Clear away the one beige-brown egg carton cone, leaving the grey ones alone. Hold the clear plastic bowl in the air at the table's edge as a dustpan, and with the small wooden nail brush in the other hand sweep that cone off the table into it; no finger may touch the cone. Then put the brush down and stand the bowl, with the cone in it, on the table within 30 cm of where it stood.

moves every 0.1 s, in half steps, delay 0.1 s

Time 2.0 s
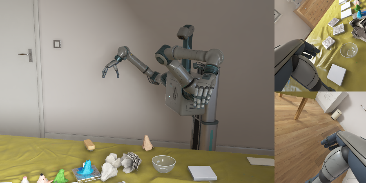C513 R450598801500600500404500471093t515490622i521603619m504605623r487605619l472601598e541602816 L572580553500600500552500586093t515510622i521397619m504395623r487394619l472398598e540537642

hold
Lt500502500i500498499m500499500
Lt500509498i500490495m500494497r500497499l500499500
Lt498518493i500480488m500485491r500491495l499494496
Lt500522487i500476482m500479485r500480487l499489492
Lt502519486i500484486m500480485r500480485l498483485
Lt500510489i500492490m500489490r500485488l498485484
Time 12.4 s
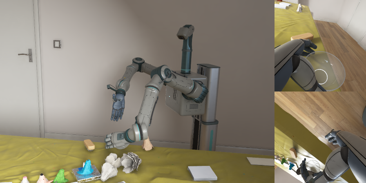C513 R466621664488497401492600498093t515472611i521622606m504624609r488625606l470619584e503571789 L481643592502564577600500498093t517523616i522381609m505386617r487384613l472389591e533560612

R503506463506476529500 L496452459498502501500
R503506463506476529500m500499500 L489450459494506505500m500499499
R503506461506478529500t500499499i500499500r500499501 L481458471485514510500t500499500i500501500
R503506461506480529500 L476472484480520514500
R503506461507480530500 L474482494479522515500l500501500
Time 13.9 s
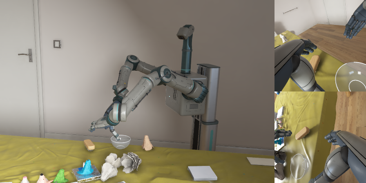C513 R472627630535533412418556488093t515471611i521621608m504623611r488623608l470618585e491564752 L463630584501594535583519447093t514523615i521383610m504381614r487381611l471386589e532561613

R507504455506488535500t500501501 L475500508477520517500i500500501l500501501
R509504455506488535500 L475500508477520517500
R509504455506486535500t500500501 L475498508479522515500
R511504457506486535500t500500501i500500501l500501499 L475500508479522515500t500499500i500501500r500501500l500501501
R508504457506488535500t500502501m500499500r500500501l500500501 L475502508479522515500i500501500
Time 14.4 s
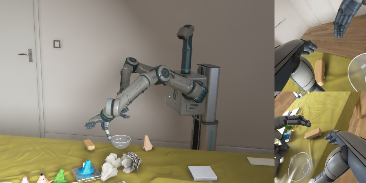C513 R474629620533547418407530480093t515472612i521620608m504622612r488622608l471617586e490567743 L457630586493598518569518430093t515523615i521383611m504382615r487382612l471387590e531561615

R509506458506488535500t500499500 L477500509479522515500
R510506460504488533500t500499500 L477500509477522517500
R508504467505490527500 L475500508477520517500t501500500m500501500
R505502478503494516500t500500501 L477500507480520514500
R501500492501498507500 L481500506482518513500
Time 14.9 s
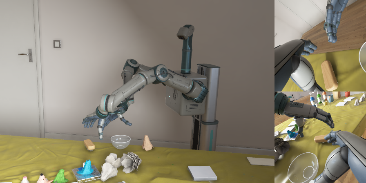C513 R476631609526561425405502470093t515472613i521621609m504621612r488622609l471617586e492568732 L450630587480598499552510415093t514522616i521384611m504382615r488383612l472388590e529560619

L487500503486512509500
hold
L498500501
hold
Ri501498501r500498501l501499501
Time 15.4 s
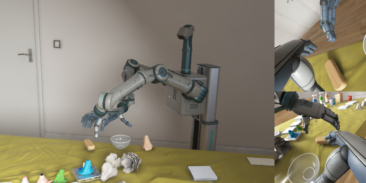C513 R476631608524562425405499469093t515472614i521621609m504621612r488622609l471616586e492568731 L447630588473596492543505410093t515522616i521384611m504383615r488383612l472388590e529560620

R503504497t500502501m500501500
R508508491t500505502i500495502m500500501r500496502l501496503 Lt500499501m500500501
R516516481t500502501i500496503m500496504r499496503l501496503 L500506500t500497501i500501500m500499500r500502501l500501501
R524526472499498498500t500505501i500496503m500495504r499496503l500496503 L499516498t500493503i500503501m500501500r500504503l500504504
R527532467i500497503m500494504r500497503l500499502 L495530497500498500500t500496502i500504503m500505503l500503503e498514488
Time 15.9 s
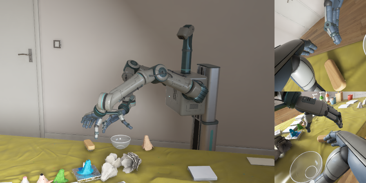C513 R479633605525562425405500469093t515476616i521616611m504620614r488618611l472612590e492569728 L446631588473596492543505410093t515520616i521385611m504383616r488384612l472388591e529560620

R521530466i500497502r500497502 L492542496501496502500i500502502r500504503l500504503
R515526469t500501500m500499500l500499502 L492546496501496502500t500499501i500502502m500504503
R512524471t500504502i500496502m500498501r500497502l500495504 L490542498t500498501i500504503m500503502r500503502l500503502
R509520477t500502501i500493504m500494504r500494504l500495504 L490532498t500492503i500511506m500512504r500513504l500510506
R507516484t500511505i500489506m500489506r500488505l500490507 L493526498t500494503i500511506
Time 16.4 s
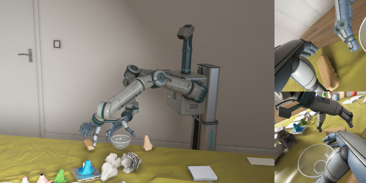C513 R484641596525561425405500468093t515481617i521610615m504613618r487613616l471608594e493577719 L444642587473596492545506411093t515514620i521392617m504391620r488391617l472395596e527568617

R504510489t500510505i500489505m500489505r500487504l500490506 L496518498t500505498i500512505m500510503r500510502l500509505
R502506493t500509504i500489504m500488503r500488502l501489506e500512494 Lt500508496i500510503m500508501r500506500
Rt500502501i500497501m500490501l501493504e498508501 L500502500i500504501r500505500
Rt500492496i500503499m500495500r500495500l500497502 Lt500503498i500504501m500504500r500504500l500501501
Rm500496500r500496500l500499501 Lt500497501i500501500m500499500l500502502
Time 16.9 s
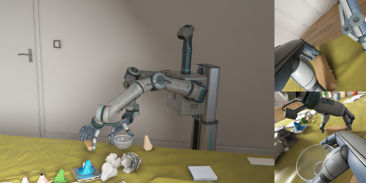C513 R484643595525561425405500468093t515487621i522602620m504597623r488597619l472595602e494580717 L443644587473596492545506411093t515519617i521405621m504404623r488405619l472404601e526570617

Rt500501500i499501500m500501500r500499500 Lt500492503i500503501m500499500
Rt500512504i499497501m500499500r500501500 Lt500497502i500501500m500502500
Rt500515504i500495501m500499500 Lt500490503
Rt500504501i500495502m500497500r500498500l500499501 Lt501500500m500501500r500503500l500502501
Ri500498501m500498500r500499500l500499500 Lt501496501i500503501m500501500
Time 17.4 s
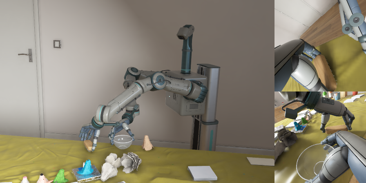C513 R484643595525561425405500468093t515491622i521603619m504597623r488596619l472595602e494580717 L443644587473596492545506411092t515512620i521405622m504405623r488406619l472407603e526570617

Rt500504501i500495502m500496501 Lt500496500i500505501m500502500
Rt500506501m500497500 Lt500494501i500506501m500504500r500503500l500503501
Rt500507502i500495502m500496500r500499500 Lt500494501i500506501m500505500r500503500
R502498506 L502492499i500507501
R504494517500502500500t499506501 L504480499t499495501
R505488537500504500500 L519466497502496499500i499505501
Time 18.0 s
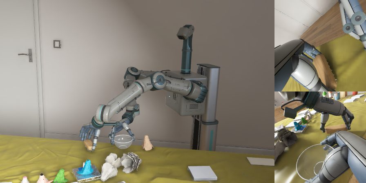C513 R485643595525561425405500468093t515490622i521601620m504595623r488594619l472594602e493579718 L444643587473596492545506411090t516511621i521407622m504405623r488411619l472411604e526569617

R509482558500506500500 L536450496503492497500
R521478568500508500500 L559452492505482496500
R538482570500512500500 L579468488506472495500
R556490557502516499500 L592482485506468492500
R572500539502520499500 L593486486508466491500e543434516
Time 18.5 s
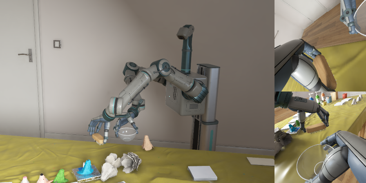C513 R492638613517561423402500478092t515491622i522601620m504595623r488594619l472594602e491571730 L461633585478597492562508422090t515511621i521407622m503406623r488411619l472411604e534549622

R582506525501522502500 L592486485509466492500
R585506523501524502500 L592486485509466492500
R583512521502522499500e529488439 L592486488509466492500t498495500m501504500
R578520521500522500500e531496434 L592486488511466491500
R558534513500516500500 L589486488509468492500
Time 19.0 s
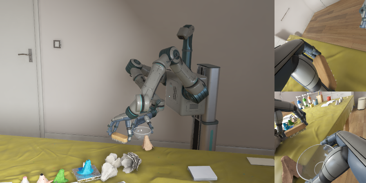C513 R513640619501561421400500499092t515491622i522601620m504595623r488594619l472594602e498567716 L486630581487599495584509446090t515511621i521407622m504405623r488411619l472411604e546536627

R537546503500510500500 L591486486508468491500
R519554497 L588486486508468491500
R506558495 L583486487509468492500
R500552494 L568488490508474494500
R499538496e500534487 L546492492506482495500
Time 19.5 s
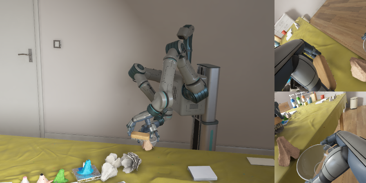C513 R518653619497561421400500504092t515491622i522601620m504595623r488594619l472594602e501572707 L507627578493600500595506471090t514511620i521407622m504405623r488411619l472411604e552530632

R499522498e494524500 L524498498
Re497514500 L507500499
Rt501505501i499496501 L500500500499500498500
hold
hold
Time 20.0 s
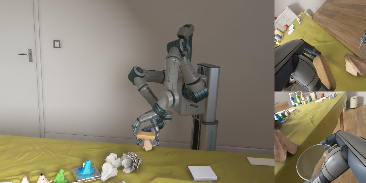C513 R518657618497561421400500504092t516491622i521601620m504595623r488594619l472594602e501577705 L512626577495600501597505477090t514511620i521407622m504405623r488411619l472411604e554528633

R505500496 L501506502
R511498491e503510495 L503516500
R515498487e502520493 L503536500
R514500486503502500500t499505501m501496500e499518496 L506554500
R509500489e504516492 L506558500t500496501
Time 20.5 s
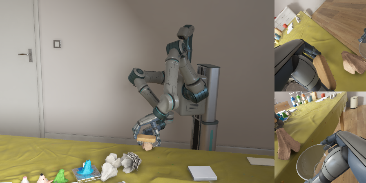C513 R520657616497562421400500504092t516491622i521601620m504595623r488594619l472594602e501579705 L512632577495600501597505476090t514511620i521407622m504405623r488411619l472411604e553529631

R505500496500500500500e502508496 L504552502
L503538510
L508526525500496500500
L510512533500494500500e510494515
L508502535
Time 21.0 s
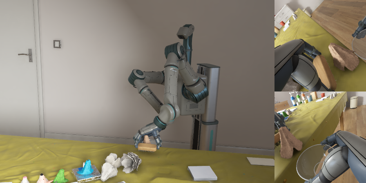C513 R521657615497562422400500504092t515491622i521601620m504595623r488594619l472594602e501581704 L514643582495600501598505479090t515512621i521407622m504406623r488411619l472411604e551532626

L509500532500498500500
L507500530500498500500
L506500529500498500500
L506498529500498500500
L508500528500498500500
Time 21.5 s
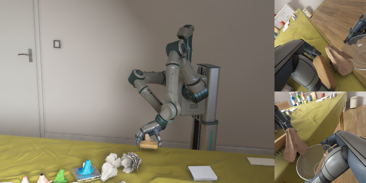C513 R521657616497562422400500504092t515491622i521601620m504595623r488594619l472594602e501581704 L516643589495600501598505481090t515512621i521407622m504406623r488411619l472411604e553530631

L508500528500498500500
L505500525
L505500522500498500500
L503500516
Rt498506501
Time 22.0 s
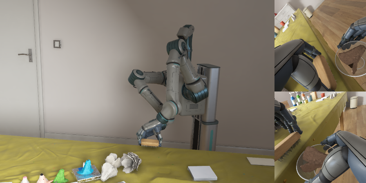C513 R521657616497562422400500504092t515491622i521601620m504595623r488594619l472594602e501581704 L518643596495600501598505483090t515512621i521407622m504406623r488411619l472411604e554528637

hold
L500500500
hold
L500492497
L498482491
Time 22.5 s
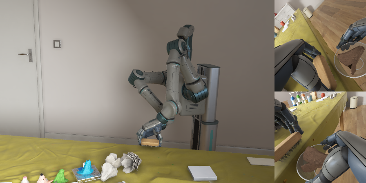C513 R521657616497562422400500504092t514491622i521601620m504595623r488594619l472594602e501581704 L518643596495600501598505483090t515512621i521407622m504406623r488411619l472411604e554527637

Rt501505501 L487472485500504500500
L472464479498508501500
L449470480495518504500
L426486487494528505500
L414500491491532505500
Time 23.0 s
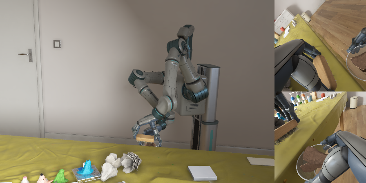C513 R521657616497562422400500504092t515491622i521601620m504595623r488594619l472594602e501581704 L507636592493600499595507469090t515512621i521407622m504406623r488411619l472411604e553528637

L411504494492532506500
L410502495492534506500
L411502494491534508500
L410502493491532508500
L408502494491534508500
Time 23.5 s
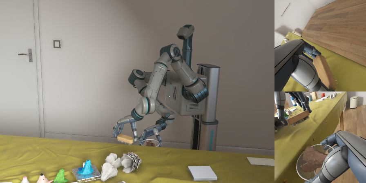C513 R521657616497562422400500504092t515491622i521601620m504595623r488594619l472594602e501581704 L485636590486599494582508444090t515512621i521407622m504406623r488411619l472411604e545534632

L410502495492534506500e467542467
L408502494494534508500
L410502493492532509500
L408502494491532508500
L415504496492530506500
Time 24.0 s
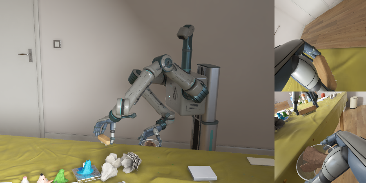C513 R521657616497562422400500504092t515491622i521601620m504595623r488594619l472594602e501581704 L457637588478597492558507419090t515512621i521407622m504406623r488411619l472411604e533552622

L427508494494526505500
L445516494495518507500
L466524497498508504500
L479526500
L486524499
